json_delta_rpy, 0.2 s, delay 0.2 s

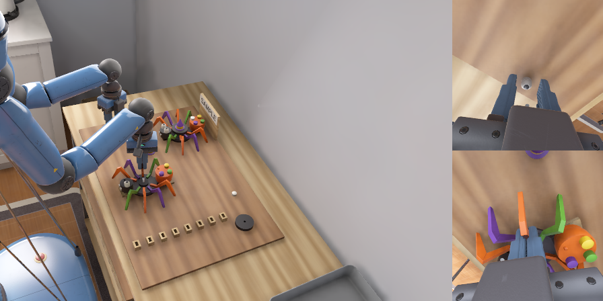R 458 -12 61, 0 0 -100, 96 -27 0, 6. L 442 253 39, 0 0 -100, -91 -42 0, 33. Camera 117 -1018 1119, 40 62 -67, 88 -45 12

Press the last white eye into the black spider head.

{"right": {"position": {"x": -0.7, "y": 0.3, "z": -7.4}, "grip": 0.00}, "left": {"position": {"x": 0.3, "y": 0.2, "z": -4.2}, "rotation": {"roll": 0.0, "pitch": 0.1, "yaw": 0.0}, "grip": 0.00}}
